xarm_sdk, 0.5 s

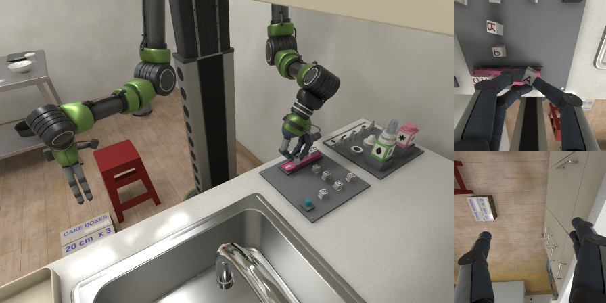R 229 -618 67, 3 -6 -100, 100 6 2, 126, tips 0 -75 146, 12 74 147, -12 74 147. L 496 -20 69, 3 5 -100, -10 -99 -5, 4, tips 0 11 144, 12 -17 147, -12 -3 145. Base. Camera 927 -511 589, -68 39 -62, 53 85 -4
right.set_servo_cartesian([229.1, -617.6, 67.1, 178.6, 3.7, 93.2])
right.set_gripper_position(850)
right.move_thumb(0.0, -74.9, 145.6)
right.move_index(11.5, 73.6, 146.7)
right.move_middle(-11.5, 73.6, 146.7)
left.set_servo_cartesian([496.0, -19.7, 68.7, -176.9, -1.5, -5.6])
left.set_gripper_position(27)
left.move_thumb(0.0, 11.4, 144.5)
left.move_index(11.5, -16.8, 146.8)
left.move_middle(-11.5, -2.5, 144.7)
base.move(0.0, 0.0, 0.0)

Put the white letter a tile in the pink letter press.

right.set_servo_cartesian([230.0, -618.0, 66.7, 178.6, 3.7, 93.3])
left.set_servo_cartesian([475.1, -33.5, 49.0, -176.6, -2.4, 23.0])
left.set_gripper_position(0)
left.move_thumb(0.0, 5.3, 141.9)
left.move_index(11.5, -7.4, 143.7)
left.move_middle(-11.5, -1.5, 144.3)
